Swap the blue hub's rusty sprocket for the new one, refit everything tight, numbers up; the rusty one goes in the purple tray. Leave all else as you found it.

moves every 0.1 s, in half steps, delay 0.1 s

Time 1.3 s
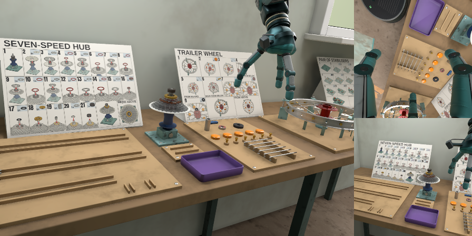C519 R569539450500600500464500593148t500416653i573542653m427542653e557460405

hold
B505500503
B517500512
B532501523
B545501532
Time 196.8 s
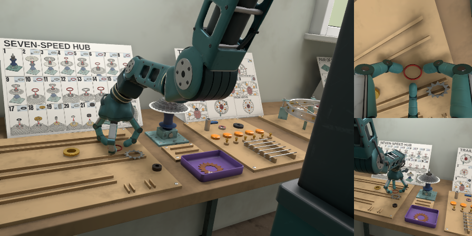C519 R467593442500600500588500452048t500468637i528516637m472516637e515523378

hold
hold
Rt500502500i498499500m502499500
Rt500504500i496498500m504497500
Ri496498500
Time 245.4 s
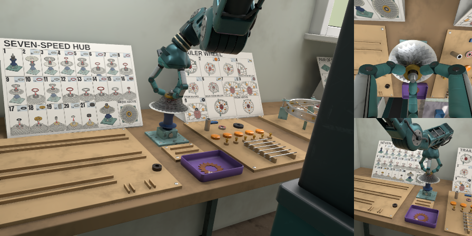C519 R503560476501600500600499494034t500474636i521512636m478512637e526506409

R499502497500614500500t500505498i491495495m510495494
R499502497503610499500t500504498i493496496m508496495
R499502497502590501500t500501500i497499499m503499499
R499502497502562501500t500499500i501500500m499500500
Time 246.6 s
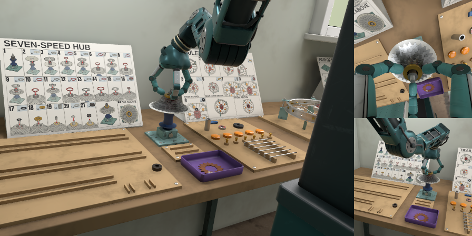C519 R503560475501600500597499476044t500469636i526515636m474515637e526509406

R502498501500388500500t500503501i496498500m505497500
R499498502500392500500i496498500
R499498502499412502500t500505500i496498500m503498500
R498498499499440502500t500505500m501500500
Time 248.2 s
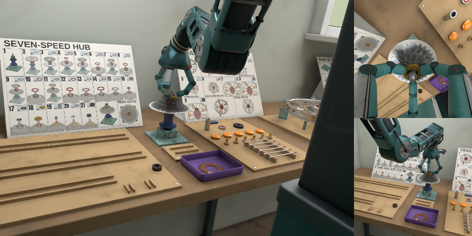C519 R503560475500600499563499422034t500474636i521512636m479512637e524515398

R499500502502536501500t500498500i501501500m499501500
R499500502t500498500i502501500m498501500
R499500502501502498500t500497500i503502500m497502500
Rt500497500i504502500m496502500
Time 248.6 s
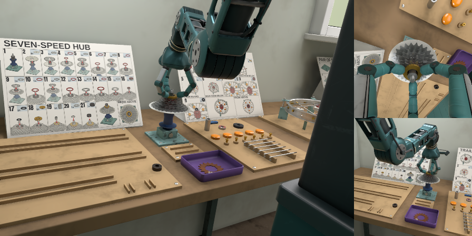C519 R503560475499600500536500407036t500472636i522513636m478513637e522516396

hold
R500500500500498500500m498501500
R500502500500484500500
R500502500500464500500
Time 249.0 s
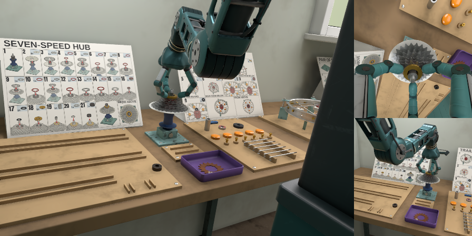C519 R503560475500600500537500407044t500469636i526515636m474515637e522516396

R501500498500432500500
R503500499500404500500
R502500501500392500500
R501500503499390502500
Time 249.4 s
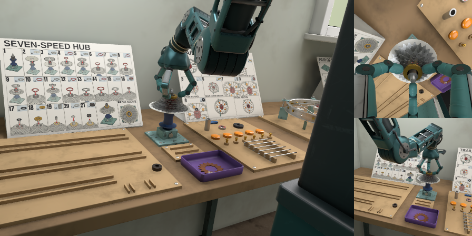C519 R503560475501600500575499434044t500469636i526515636m474515637e525514399

R499500502499388502500
R499500502500388500500t500501501i498499500m503498500
R501498503500388500500t500503501i496498500m505497500
R500498500499392502500t500503500i496498500
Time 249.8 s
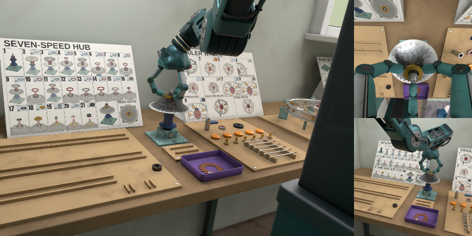C519 R503561475501600500599499511044t500469636i526515636m474515637e526504411

R500498500500404500500t500505500i496498500m504498500
R498500499498428499500t500505500i500500501
R496500498498480499500t500499500i499500500m501500500
R501500498500532500500t500501498i496498497m505497497
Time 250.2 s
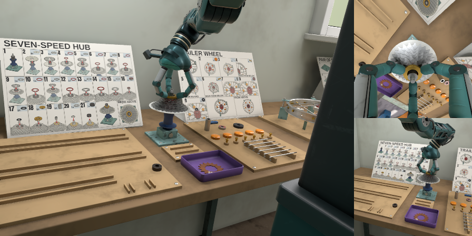C519 R503560476500600500569500572035t500474637i523513637m479512637e522487424

R501502498500574500500i495497497
R501502498500602500500t500503499i495497498m506497497
R499502497500612500500t500503499i495497498
R499502497499614502500t500504499i494497498m507496497
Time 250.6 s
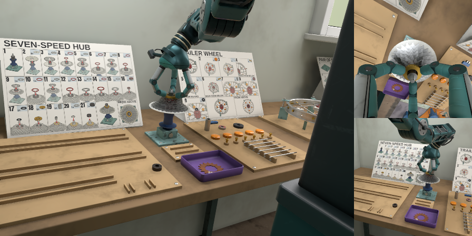C519 R503560476501600500594499535034t500473636i522513636m479512636e525499416

R499504497501616503500t500504498i493496497m507496496
R499504497502616501500t500505497m508495495
R498504499502614501500i492495496m509495495
R498504499502610501500t500504498i494496497m507496496
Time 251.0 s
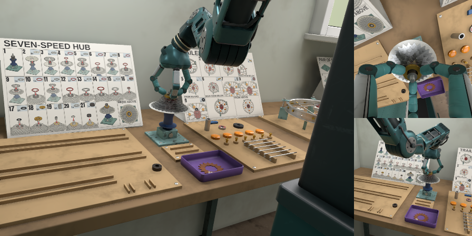C519 R503560475500600500593499463034t500474636i522512636m479512637e525512403

R498502499502590501500t500501499i498499499m503499499
R497502501502562501500t500499500i501500500m499500500
R497502501502514501500t500498500i501501500m499501500
R500502500502466501500t500497500i502501500m498501500
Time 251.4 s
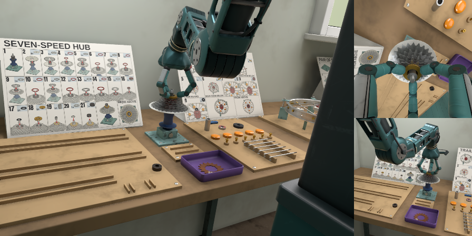C519 R503560475500600500543500410034t500473636i522513636m479512637e522516396

R500502500500426500500t500497500i502501500m497502500
R499502502500400500500t500497500i504502500m496502500
R501500503500390500500m496502500
R501498503499388502500
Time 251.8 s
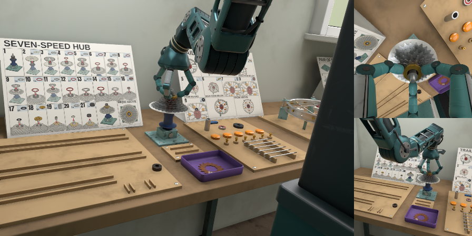C519 R503561475501600500579499439041t500470636i524514636m476514637e525514400

R500498500499388502500
R500498500500388500500t500501501i498499501m503498500
R501500503500390500500t500504501i496498501m505497500
R499500502500394500500
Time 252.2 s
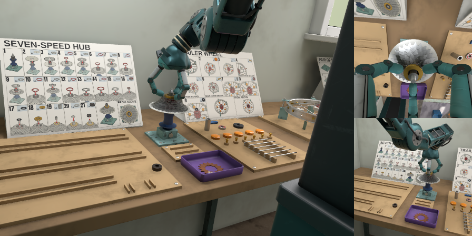C519 R503561475501600500598499518044t500469636i526515636m474515637e526503412

R499498502499412502500t500505500i495497500m503498500
R498498499497440501500t500504500i499500500
R499498497500488500500t500501498i498499498m503498498
R500500500500536500500t500501497i496498497m506497496
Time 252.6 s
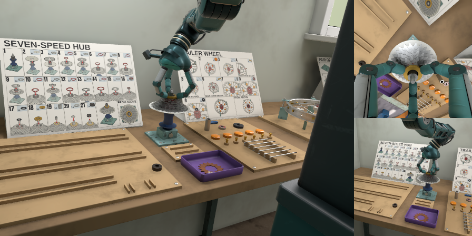C519 R503560476500600500568500573035t500474637i522513637m478513637e522486425

R500502500500576500500t500501499
R500502500500600500500t500503499i495497498m506497497
R499502497500612500500i495497498m507496497
R499502497500614500500t500504499i494497497
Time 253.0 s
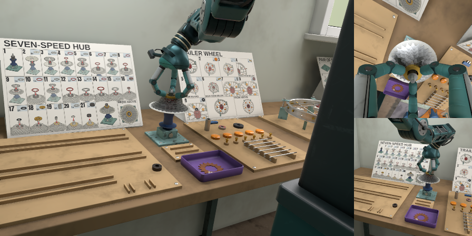C519 R503560476500600500594500535034t500473636i522512636m479512636e525499416

R499502497500614500500i493496497m508495496
R499502497502614501500t500505498i492496496m509495495
R499502497502614501500
R499502497502610501500i493496496m508496496
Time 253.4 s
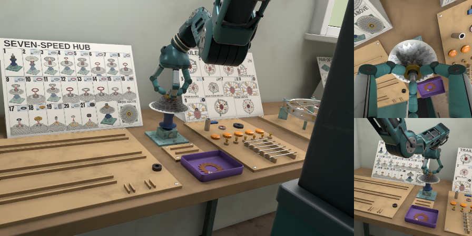C519 R503560476501600499593499463034t500474636i522512636m479512637e525512403

R498502499502590501500t500501500i498499499m503498499
R500502500502560501500t500499500i501500500m499500500
R500502500501512498500t500498500i501501500m499501500
R500502500501466498500t500497500i502501500m498501500
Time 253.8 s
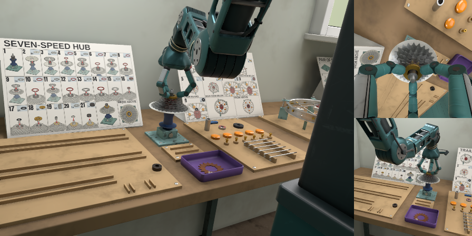C519 R503560475499600500546500411034t500474636i522512636m479512637e523516396

R500502500500426500500t500497500i503502500m497502500
R500502500500400500500t500497500i504502500m495503500
R502500501500390500500
R502498501500388500500
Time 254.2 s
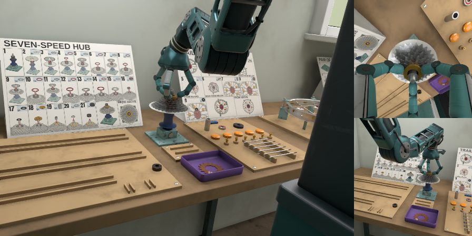C519 R503561475500600500579500439041t500470636i525514636m476514637e525514400

R499498502499388502500
R499500502499388502500t500501500i498499500m503498500
R501498503500388500500t500504500i496498500m505497500
R501498503500394500500i496498500
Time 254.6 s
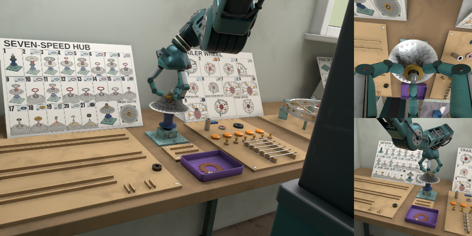C519 R503561475500600500598500518044t500469636i526515636m474515637e526503413

R497498501500412500500t500505500i496498500m504498500
R498498499498440499500t500504500
R498500499498488499500t500501500i499500500m501500499
R499500497500536500500t500500499i496498498m505497497
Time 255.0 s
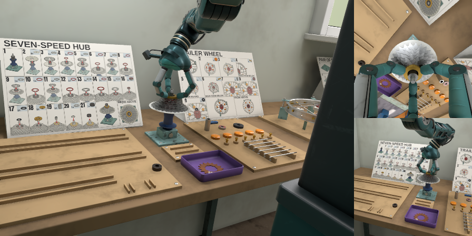C519 R503560476500600500568500573035t500474636i522513637m478513637e522486425

R501502498500576500500t500501498
R499502497500602500500t500502499i495497498m506497498
R499502497500612500500t500504499
R499502497501614503500i494496497m506496497
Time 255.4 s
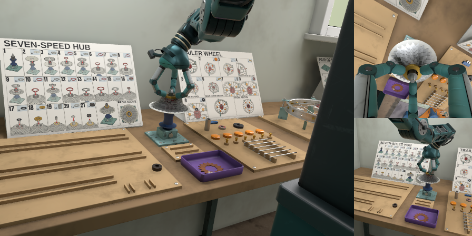C519 R503560476501600500594499535034t500474636i521512636m479512636e525499416

R498504499501614503500t500505498i493496496m507496497
R498504499502614501500t500505497i493495495m508495496
R498502499502614501500t500506497i492495495
R498502499502612501500t500505498i494496496m507496497
